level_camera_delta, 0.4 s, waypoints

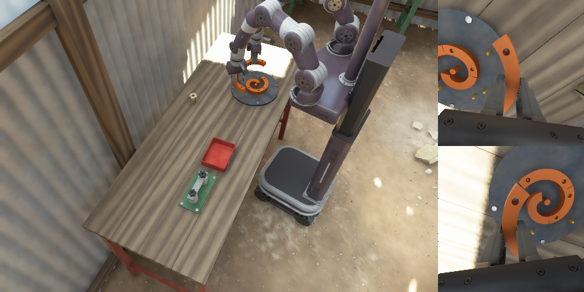R 181 1207 1431, -1 100 0, 12 0 -99, 22. L 80 1216 1278, -1 100 -1, -97 -1 -26, 22. Base. Camera 2161, -1 81 58, 100 1 0

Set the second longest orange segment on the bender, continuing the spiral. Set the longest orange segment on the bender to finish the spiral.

R497499497500499499480 L497500498500500500490 B501501501
